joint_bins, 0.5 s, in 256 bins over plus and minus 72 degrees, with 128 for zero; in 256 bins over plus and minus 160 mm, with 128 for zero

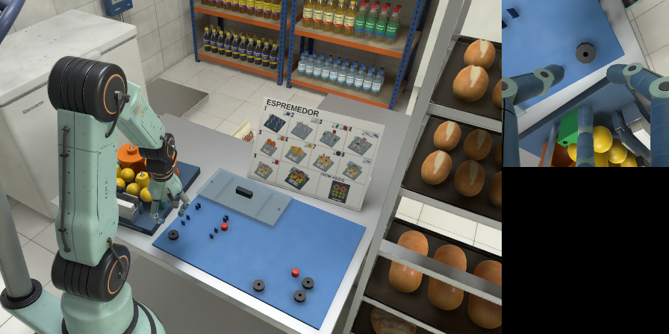R joints -15 4 136 -5 30 -98, 285 81 125, 0 0 -100, -46 89 0, 48, tips 0 -32 146, 28 16 147, -27 16 147. Torso joints 220. Base. Camera -308 -531 1022, 65 37 -66, 50 -87 1

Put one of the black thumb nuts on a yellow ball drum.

128 142 130 125 112 123 87 128 128 128 128 128 128 128 128 128 128 128 128 128
